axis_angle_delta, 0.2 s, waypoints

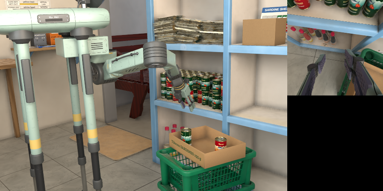R 684 -25 523, 48 23 -85, 43 -91 0, 47. Base. Camera -229 -1435 984, 41 88 -23, 90 -43 -5

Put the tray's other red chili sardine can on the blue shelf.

position: -0.7 -6.0 -0.2; rotation: -0.07 0.12 0.99 7.1; gripper: 5.0
base: 0.0 0.0 0.0
